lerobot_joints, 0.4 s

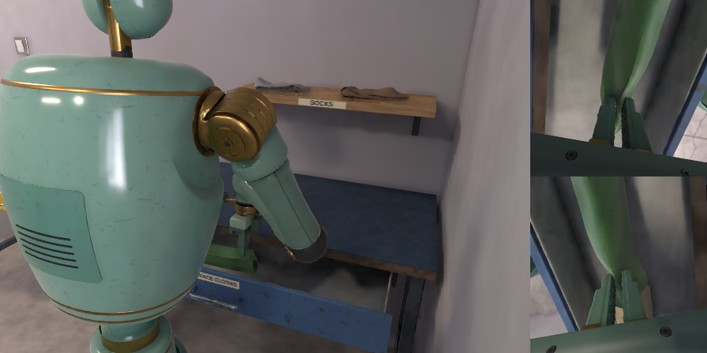R joints 28 21 -50 104 77 -123 6, 364 -102 770, -5 6 -100, 100 0 -5, 10. L joints 29 17 -53 102 75 -124 10, 364 73 770, -2 -5 -100, -100 -1 2, 9. Torso joints 341. Base. Camera -543 -535 1390, 86 35 -36, 38 -92 2
{"right_j1.pos": 28.0, "right_j2.pos": 21.5, "right_j3.pos": -50.4, "right_j4.pos": 104.2, "right_j5.pos": 77.5, "right_j6.pos": -123.4, "right_j7.pos": 6.5, "right_grip.pos": 9, "left_j1.pos": 29.0, "left_j2.pos": 17.3, "left_j3.pos": -52.8, "left_j4.pos": 102.4, "left_j5.pos": 74.7, "left_j6.pos": -124.1, "left_j7.pos": 10.1, "left_grip.pos": 8, "t1.pos": 341.3, "forward.pos": 0.0, "left.pos": 0.0, "turn_left.pos": 0.0}

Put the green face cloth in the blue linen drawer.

{"right_j1.pos": 25.3, "right_j2.pos": 20.4, "right_j3.pos": -51.5, "right_j4.pos": 96.4, "right_j5.pos": 67.1, "right_j6.pos": -110.9, "right_j7.pos": -3.8, "right_grip.pos": 7, "left_j1.pos": 26.8, "left_j2.pos": 16.5, "left_j3.pos": -54.4, "left_j4.pos": 94.1, "left_j5.pos": 64.6, "left_j6.pos": -111.0, "left_j7.pos": 0.1, "left_grip.pos": 7, "t1.pos": 341.3, "forward.pos": 0.0, "left.pos": 0.0, "turn_left.pos": 0.0}
